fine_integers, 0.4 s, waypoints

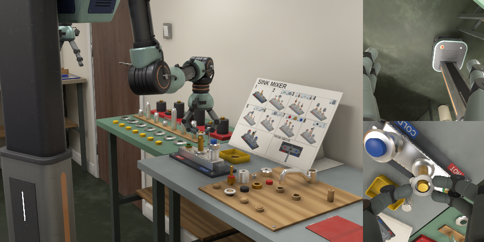R 386 -277 107, 0 -1 -100, -26 97 -1, 25, tips 0 -23 130, 12 19 131, -12 18 130. L 411 362 322, 0 0 -100, 0 -100 0, 126, tips 0 75 145, 12 -74 147, -12 -74 147. Base. Camera -973 -981 531, 84 48 -24, 50 -87 0
38639,-27665,10743,-4089,31136,-99,2456,0,-2309,12978,1152,1908,13099,-1152,1804,13045,41091,36207,32217,-31413,6,41,12610,0,7515,14544,1151,-7409,14653,-1151,-7409,14653,0,0,0

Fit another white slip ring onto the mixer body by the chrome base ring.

38626,-27643,6962,-4017,31170,-63,1008,0,-1422,12545,1151,1119,12765,-1152,1278,12798,41081,36170,32230,-31411,4,24,12610,0,7515,14544,1152,-7409,14653,-1152,-7409,14653,-11,-23,-5
